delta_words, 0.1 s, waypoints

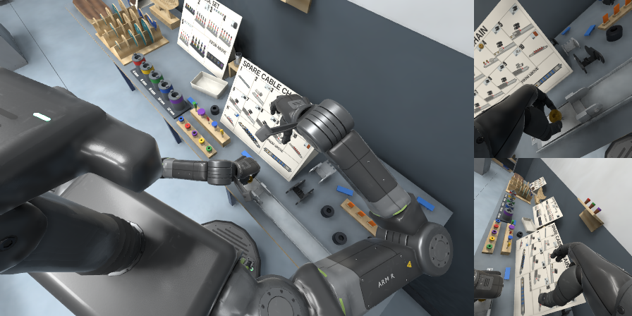R 102 485 355, -3 98 17, -18 -17 97, 76, tips 15 1 124, 24 92 126, 7 92 125, -10 41 66, -22 39 60. L 21 760 310, 0 100 0, -76 1 -65, 11, tips 16 -28 124, 16 -64 125, 6 -45 63, -10 -43 56, -22 -42 51. Base. Camera 817, -3 88 46, 100 3 0

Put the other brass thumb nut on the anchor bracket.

R away 1 cw 1 open 1t500500500i500500500m500500500l500500500 L left 1 down 2 away 1 tipaway 0 close 11t501487496i501512497m500500500r500500499l500500500 B501500500
